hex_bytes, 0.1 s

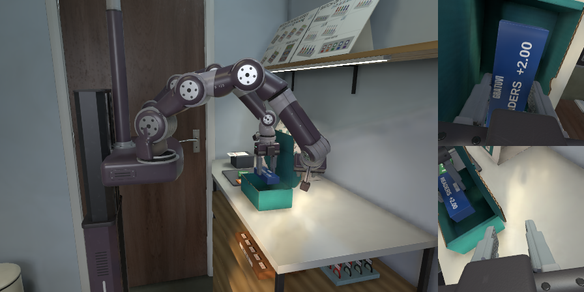R 304 302 936, 17 57 80, 98 1 -21, 39. L 198 359 1133, 0 100 0, -97 0 -23, 50. Base. Camera 1363, 0 22 98, 100 0 0

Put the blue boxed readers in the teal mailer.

80080080080080080094F8057F98D98017FC81D83C800800800
